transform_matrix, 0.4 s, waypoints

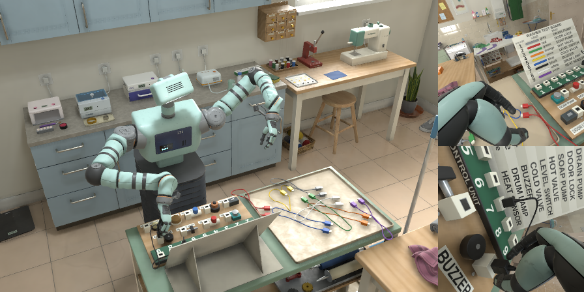R 574 -222 69, 0 -48 -88, 100 -1 1, 16, tips 12 19 104, 13 60 105, 5 37 57. L 426 333 247, 0 -50 -87, -100 0 0, 15, tips 12 -20 104, 13 -59 105, 6 -36 62. Base. Camera 1852 -491 1320, -77 33 -55, 40 91 -2
right matrix: 0.016 1.000 0.003 0.574 0.878 -0.013 -0.478 -0.222 -0.478 0.010 -0.878 0.069; gripper: 0.016; thumb: 0.012 0.019 0.104; index: 0.013 0.060 0.105; middle: 0.005 0.037 0.057
left matrix: 0.005 -1.000 0.001 0.426 -0.867 -0.005 -0.499 0.333 0.499 0.002 -0.867 0.247; gripper: 0.015; thumb: 0.012 -0.020 0.104; index: 0.013 -0.059 0.105; middle: 0.006 -0.036 0.062
base: 0.000 0.000 0.000

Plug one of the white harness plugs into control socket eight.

right matrix: 0.016 1.000 0.003 0.575 0.878 -0.013 -0.479 -0.219 -0.479 0.010 -0.878 0.075; index: 0.013 0.059 0.105; middle: 0.005 0.037 0.061
left matrix: 0.005 -1.000 0.001 0.427 -0.867 -0.005 -0.498 0.332 0.498 0.002 -0.867 0.247; thumb: 0.013 -0.020 0.104; middle: 0.005 -0.037 0.061
